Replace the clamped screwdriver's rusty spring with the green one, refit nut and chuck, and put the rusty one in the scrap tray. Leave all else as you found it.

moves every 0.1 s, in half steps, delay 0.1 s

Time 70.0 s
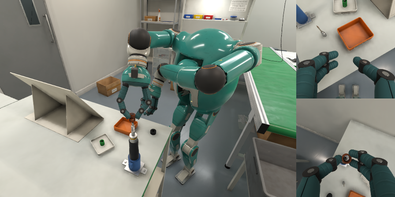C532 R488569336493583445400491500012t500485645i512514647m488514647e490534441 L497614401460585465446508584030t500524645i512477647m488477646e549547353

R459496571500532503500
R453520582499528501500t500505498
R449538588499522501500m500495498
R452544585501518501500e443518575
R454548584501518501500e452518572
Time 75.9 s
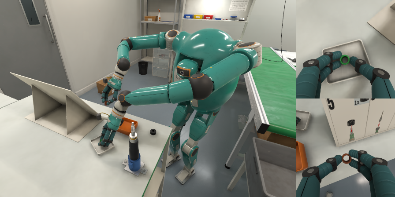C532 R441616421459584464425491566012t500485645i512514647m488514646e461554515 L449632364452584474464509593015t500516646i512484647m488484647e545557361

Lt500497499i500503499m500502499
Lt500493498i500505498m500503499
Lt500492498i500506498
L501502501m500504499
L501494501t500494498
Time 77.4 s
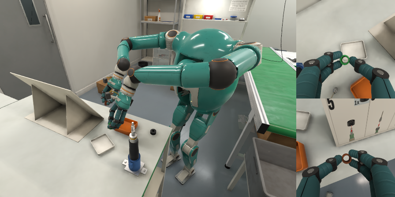C532 R441616420459584464425491566012t500485645i512514647m488514646e461553515 L463603364456584468452508587013t500515645i512485647m488486647e555539348

L566420481500492500500
L567422473500492500500
L569426466501492499500
L566428457501492499500
L565434450500492500500
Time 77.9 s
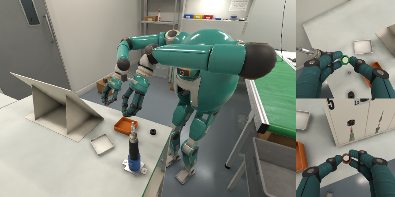C532 R441616420459584464425491566012t500485645i512514647m488514646e461553515 L481582357459584465446509584013t500515645i512485647m488486647e570526339

L556444442500492500500
L543458437500492500500t500496499m500503499e559476485
L523480448500494500500i500504499
L502496463499496501500
L494506481
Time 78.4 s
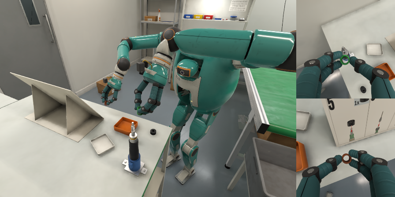C532 R441615420459584464425491566012t500485645i512514647m488514646e461553515 L494569343461584462440508580013t500516646i512486647m488486647e586519333

L495502494
hold
hold
hold
L499502499
L495502497501500499500
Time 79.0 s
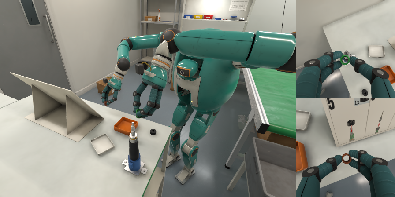C532 R441616420459584464425491566012t500485645i512514647m488514646e461553515 L493569340461583461440509579013t500516646i512485647m488486647e586519333

L492504494504500499500
L491504492
L492504491503500500500
L493502493503500500500
L492502494503500500500
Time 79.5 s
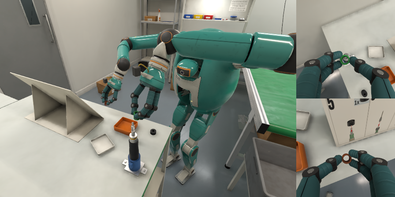C532 R441616420459584464425491566012t500485645i512514647m488514646e461553515 L491570339461585463440507580013t500516646i512485647m488486647e585520333

L491504492503500500500
L492506494503500500500
L495506494503500500500
L496508496
L495510497501500499500
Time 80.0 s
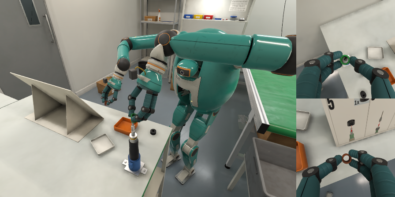C532 R441616420459584464425491566012t500485645i512514647m488514646e461553515 L489571337461586466440505580013t500516646i512485647m488486647e584521333

L496512498
L499512499
L501512499
L500510500
L500510500
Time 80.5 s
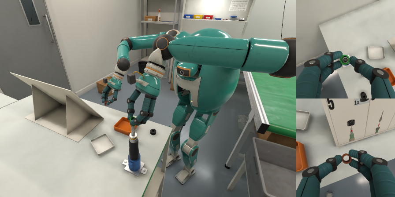C532 R441616420459584464425491566012t500485645i512514647m488514646e461553515 L489574336462586466440505580013t500516646i512485647m488486647e583523333

L500512500
L500512500
L500510500
L500510500
L500512500
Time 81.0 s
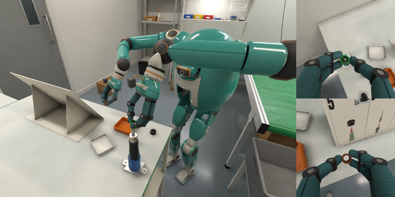C532 R441616420459584464425491566012t500485645i512514647m488514646e461553515 L489577337462586466440505580013t500516646i512485647m488486647e583524333

L500512500
L500512500
L500512500
L500512500
L500510500
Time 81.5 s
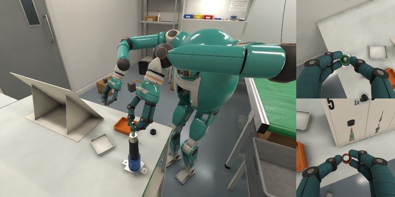C532 R441616420459584464425491566012t500485645i512514647m488514646e461553515 L489580337462586466440504580013t500516646i512485647m488486647e583526333

L500512500
L500512500
L500512500
L500512500
L500512500
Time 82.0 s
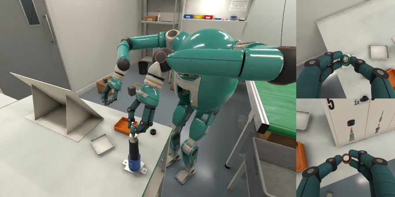C532 R441616420459584464425491566012t500485645i512514647m488514646e461553515 L488583336462586466440504580013t500516646i512485647m488486647e583527333

L500510500
L500510500
L500512500
L500512500
L500500500
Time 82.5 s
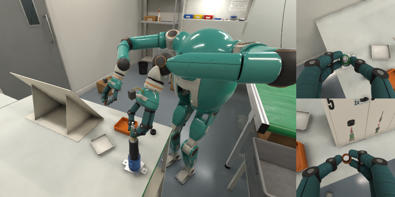C532 R441616421459584464425491566012t500485645i512514647m488514646e461553515 L488587336462586466440504580013t500516646i512486647m488486647e582529332

Lt500495498i500504498
hold
hold
hold
hold
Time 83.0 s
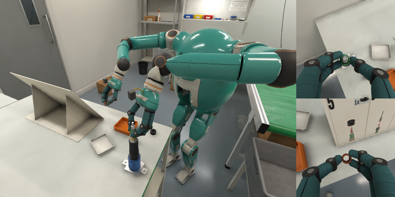C532 R441616420459584464425491566012t500485645i512514647m488514646e461553515 L488586336462586466440504580013t500515646i512486647m488486647e582529332

L503500500
L503500500499502499500t500498499i500502499m500501499
Lt500501500i500499500m500499500
L500498500499502499500t500502500i500498500m500498500
L503488503500500500500t500503500i500497500m500497500
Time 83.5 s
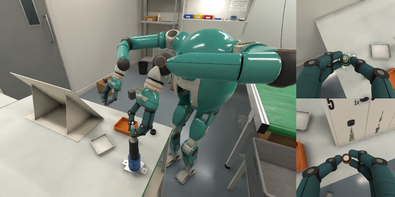C532 R441616420459584464425491566012t500485645i512514647m488514646e461553515 L489586336462586466440505580014t500516646i512485647m488485647e582529332

L505478506501498501500t500504500i500496500m500495500
L508466509t500509500i500491500m500490500
L511456509t500509500i500490500m500490500
L512450511
L511452512500496500500
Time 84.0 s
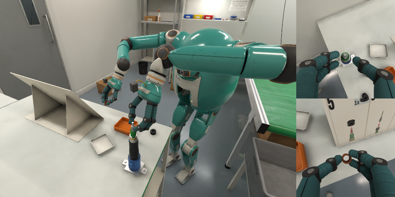C532 R441616420459584464425491566012t500485645i512514647m488514646e461553515 L490579338462586466440505580031t500525646i512477647m488477647e584525332

L510464515504474499500
L510478520508448501500
L513500539511426501500
L519522555514412498500e432496531
L523542565514408498500
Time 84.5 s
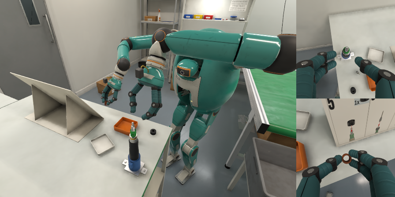C532 R441616420459584464425491566012t500485645i512514647m488514646e461553515 L494572343475588460417501555038t500528646i512473647m488473647e578521336

L526556568514410501500
L524568569515416502500
L523572568515422505500
L522572566517424507500
L520574565517424507500
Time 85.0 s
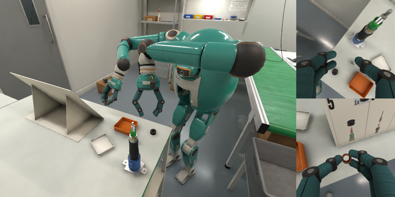C532 R441616420459584464425491566012t500485645i512514647m488514646e461553515 L502587361506593465402498479038t500528646i512473647m488473647e563528343

L518578562516422509500
L518582559518420514500
L515582550516416518500
L513580542514414522500
L510572529513422523500e534544481
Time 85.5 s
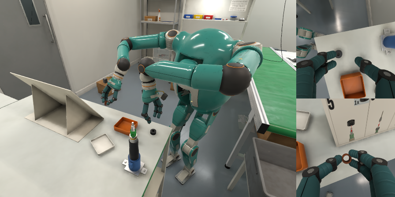C532 R441616421459584464425491566012t500485645i512514647m488514646e461553515 L507608378514598488443498418038t500528646i512473647m488473647e561543343

L507560517510434520500
L505542509506452516500
L503526503504470510500
L500512500500486506500
L499504499500496503500
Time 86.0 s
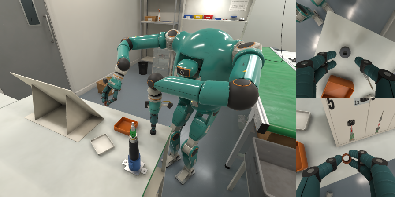C532 R441616420459584464425491566012t500485645i512514647m488514646e461553515 L509622383501600500493500400038t500528646i512473647m488473647e568553339

L500500500
hold
L500502500
L500510500
L503520500
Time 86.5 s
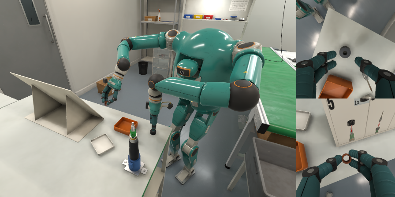C532 R441616420459584464425491566012t500485645i512514647m488514646e461553515 L509623383500600500495500400038t500528646i512473647m488473647e569553339

L504532502
L503540500
L500536500
L501526499
L500512500
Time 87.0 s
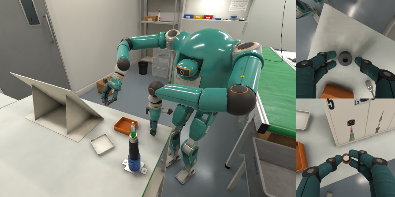C532 R441616420459584464425491566012t500485645i512514647m488514646e461553515 L509632384500600500495500400038t500528646i512473647m488473647e569558340

L500504500
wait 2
Lt500494500i500505500m500505500
hold
Lt500494500i500505500m500505500
Lt500494500i500506500m500505500
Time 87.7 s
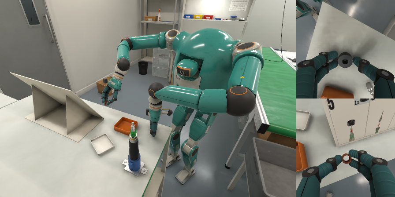C532 R441616420459584464425491566012t500485645i512514647m488514646e461553515 L509633384500600500495500400029t500523646i512477647m488477647e569559340

Lt500494500i500505500m500505500
Lt500499500i500506500m500502500
Li500506500m500500499
Li500506500
Lt500494498i500501499m500504499
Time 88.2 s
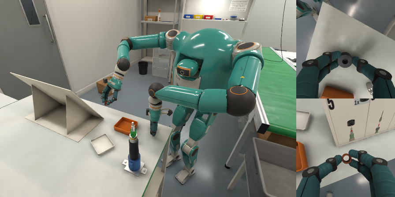C532 R441616421459584464425491566012t500485645i512514647m488514646e461553515 L509632384500600500495500400023t500521646i512483647m488478647e569558340

Lt500489497i500503498m500507499
Lt500490497m500506499
Lt500491497i500505498m500507498
L500494500t500491497i500506498m500508498
L500482500
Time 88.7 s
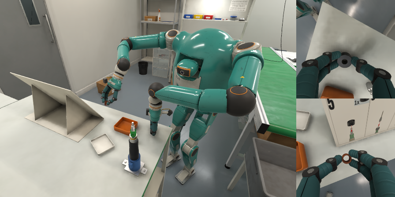C532 R441616420459584464425491566012t500485645i512514647m488514646e461553515 L509632384500600500495500400021t500519646i512483647m488479647e569558340

L497462497500492497500
L496446490500476494500m500509498
L494430476501464492500i500507498
L492416461501460492500t500490497m500509497
L490406450502460493500
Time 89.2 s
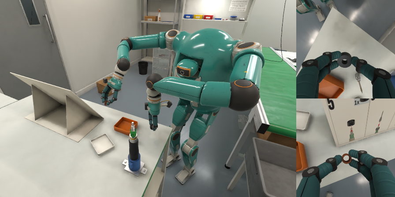C532 R441616421459584464425491566012t500485645i512514647m488514646e461553515 L508619380504600500514499401021t500519646i512483647m488479647e569553339

L489404443503464495500
L488404441502466496500t500490496m500509497
L487406440500466497500t500489496
L485408438501466499500m500510497
L484410437501466499500
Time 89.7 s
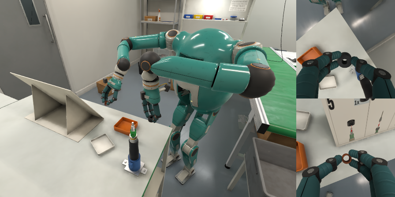C532 R441616421459584464425491566012t500485645i512514647m488514646e461553515 L505593364508600503546500411020t500519646i512483647m488479647e571540336

L483412435500464500500i500507497
L480414432499460501500
L473420428497456503500t500489496m500511497
L466430423496450504500
L459454424494444505500
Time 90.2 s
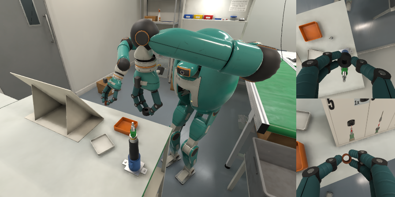C532 R441616420459584464425491566012t500485645i512514647m488514646e461553515 L498571346505600506575500434020t500519646i512483646m488479647e570528338

L450482429491442505500
L454506445490450504500
L467516465491466502500
L481514485494482502500
L493508495
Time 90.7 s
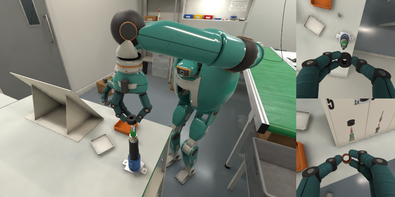C532 R441616421459584464425491566012t500485645i512514647m488514646e461553515 L487568331501600501596499471020t500519646i512483646m488479647e560525346

hold
hold
hold
hold
L501502504
L502504509
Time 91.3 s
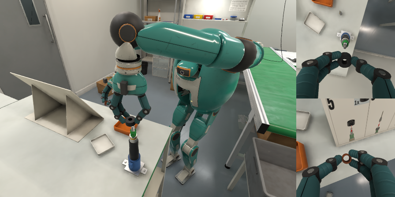C532 R441616420459584464425491566012t500485645i512514647m488514646e461553515 L487569331500600500596500472020t500519646i512483646m488479647e559525346

L502504511
L502504511
L502504511
L502504509
L502504509
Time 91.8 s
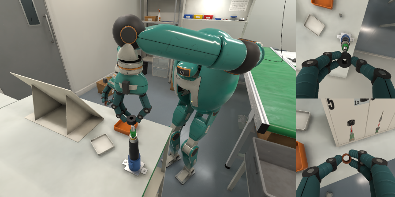C532 R441616421459584464425491566012t500485645i512514647m488514646e461553515 L488570334500600500596500472020t500519646i512483646m488479647e561526344

L502506509
L501508507i500507498m500512496
L501510504
L500512503
L500512503
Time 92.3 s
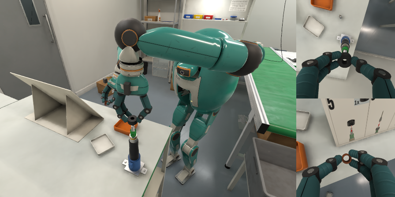C532 R441616421459584464425491566012t500485645i512514647m488514646e461553515 L488572336500600500596500472020t500519646i512483646m488479647e562527344

L499512501
L500510500
L500510500
L501510499
L501512499
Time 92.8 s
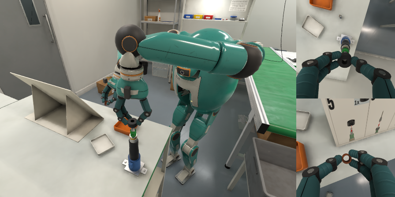C532 R441616420459584464425491566012t500485645i512514647m488514646e461553515 L488575336500600500596500472020t500519646i512483646m488479647e562528343

L500512500
L500512500
L500510500
L500510500
L500510500
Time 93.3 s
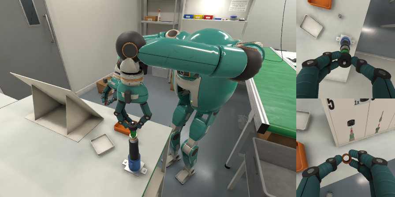C532 R441616420459584464425491566012t500485645i512514647m488514646e461553515 L488579336500600500596500472020t500519646i512483646m488479647e563530342

L500510500
L500500500
hold
hold
hold
